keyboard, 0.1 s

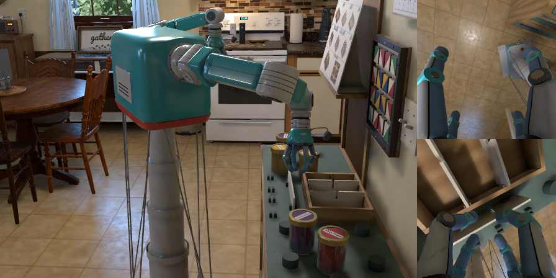R 275 572 1373, -3 96 -27, -97 -10 -23, 38, tips 0 -26 123, 26 0 123, 0 25 123, -26 0 123. L 25 368 2133, 0 100 0, 83 0 -55, 126, tips 0 73 123, 73 0 123, 0 -73 123, -73 0 123. Base. Camera 687, -1 32 95, 100 2 0

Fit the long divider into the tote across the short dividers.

R> a12 f6 k1 q6 j2
